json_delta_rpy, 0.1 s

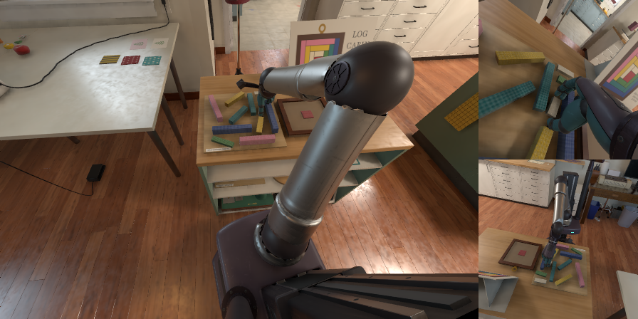R 587 -137 36, 0 1 -100, 92 -38 0, 53, tips 15 13 124, 24 81 126, 6 81 125, -10 40 66, -21 39 60. Base. Camera 10 133 560, 53 -15 -83, -28 -96 0

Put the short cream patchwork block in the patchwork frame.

{"arm": {"position": {"x": 0.4, "y": -0.2, "z": -4.0}}}
